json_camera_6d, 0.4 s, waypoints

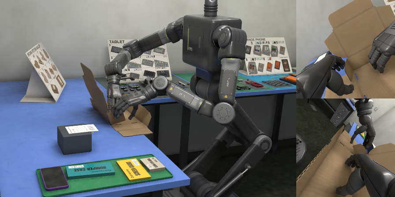R -162 69 1930, -17 96 21, 32 26 -91, 77, tips 14 -1 124, 19 91 125, 4 91 125, -12 93 122, -27 93 108. L -113 76 1777, -40 86 32, 86 22 47, 60, tips 15 -9 124, 20 -85 125, 4 -84 125, -12 -84 122, -27 -86 109. Base. Camera 623, 4 -96 -28
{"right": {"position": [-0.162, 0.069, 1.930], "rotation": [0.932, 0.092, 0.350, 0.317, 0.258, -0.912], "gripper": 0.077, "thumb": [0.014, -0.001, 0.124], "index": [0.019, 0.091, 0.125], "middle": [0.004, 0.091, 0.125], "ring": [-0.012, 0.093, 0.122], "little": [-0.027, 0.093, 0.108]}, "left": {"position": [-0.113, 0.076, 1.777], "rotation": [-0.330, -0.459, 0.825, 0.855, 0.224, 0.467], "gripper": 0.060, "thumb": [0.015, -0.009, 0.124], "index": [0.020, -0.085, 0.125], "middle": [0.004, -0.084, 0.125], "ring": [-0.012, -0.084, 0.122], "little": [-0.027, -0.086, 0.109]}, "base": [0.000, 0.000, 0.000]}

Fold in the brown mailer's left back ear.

{"right": {"position": [-0.161, 0.082, 1.937], "rotation": [0.932, 0.083, 0.353, 0.322, 0.262, -0.910], "gripper": 0.062, "thumb": [0.015, 0.005, 0.125], "index": [0.021, 0.090, 0.126], "middle": [0.004, 0.091, 0.125], "ring": [-0.012, 0.093, 0.122], "little": [-0.028, 0.095, 0.108]}, "left": {"position": [-0.153, 0.075, 1.822], "rotation": [-0.327, -0.459, 0.826, 0.858, 0.223, 0.463], "gripper": 0.060, "thumb": [0.015, -0.009, 0.124], "index": [0.021, -0.084, 0.125], "middle": [0.004, -0.085, 0.125], "ring": [-0.012, -0.084, 0.122], "little": [-0.027, -0.086, 0.109]}, "base": [0.000, 0.000, 0.000]}
